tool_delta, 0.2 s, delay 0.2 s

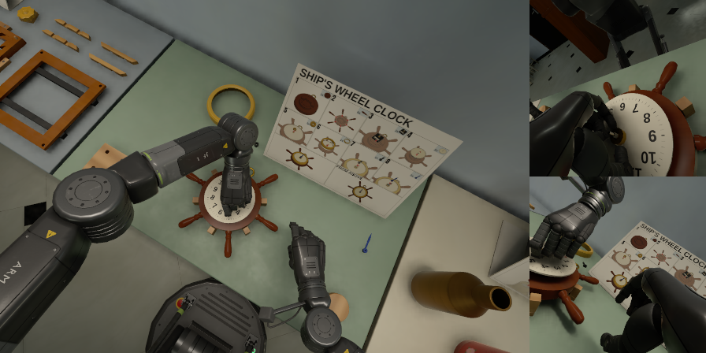R 109 692 70, -9 87 48, 2 -49 87, 30, tips 14 16 125, 15 77 125, 6 43 74, -10 40 66, -22 39 59. L -50 728 181, -1 100 0, 5 0 100, 16, tips 17 -25 106, 17 -68 107, 7 -44 74, -10 -40 66, -21 -39 59. Base. Camera 788, 6 95 32, 100 -6 0

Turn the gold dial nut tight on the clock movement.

R501500500500500500499t500500500i500501500m500501500r500500501l500500500 L503502500500499398501t499499500i500500500m500500500r500500500l500500499 B500500500
